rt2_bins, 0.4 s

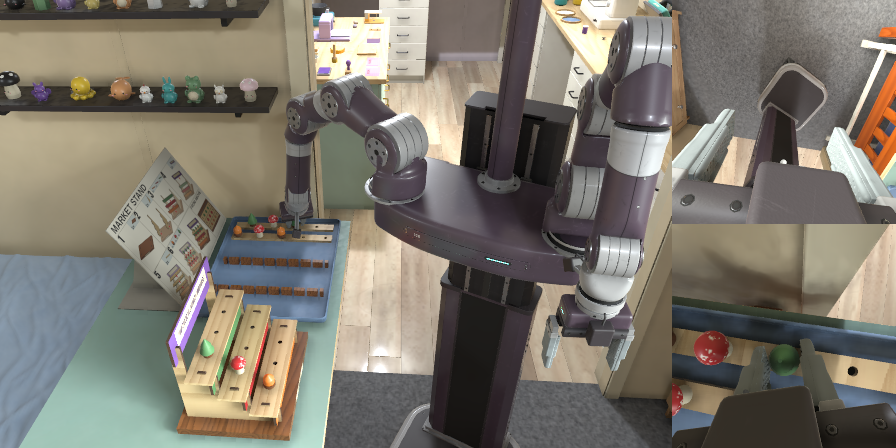R -150 -625 33, -40 -39 -83, -69 72 0, 33. L 267 252 313, 0 0 -100, 43 -90 0, 94. Base. Camera 999 246 1054, -69 -43 -59, -51 86 -4

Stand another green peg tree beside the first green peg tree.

0 128 128 134 128 128 128 253 128 128 128 128 128 128 0 128 128 128
